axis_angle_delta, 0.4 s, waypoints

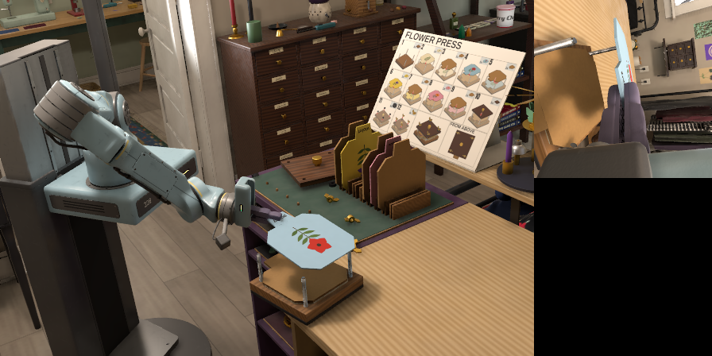R 608 -161 141, 98 11 -17, 18 -7 98, 2. Base. Camera 1143 -1207 788, -42 80 -42, 90 42 -10

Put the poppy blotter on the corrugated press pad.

position: -1.6 0.1 -1.2; rotation: -0.14 -0.98 -0.12 4.1; gripper: 0.0
